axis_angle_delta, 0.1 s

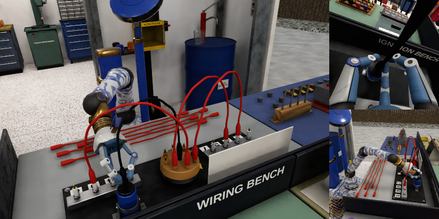R 751 -195 147, 87 3 -50, -7 -98 -18, 16, tips 0 -20 146, 13 7 145, -10 9 145. Base. Camera 1258 -283 592, -82 36 -45, 42 91 -4

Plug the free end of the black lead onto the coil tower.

position: -0.3 0.1 0.4; rotation: -1.00 0.05 0.00 8.5; gripper: 3.9; thumb: 0.0 -0.7 0.1; index: 1.0 0.6 0.2; middle: -1.7 0.6 0.1
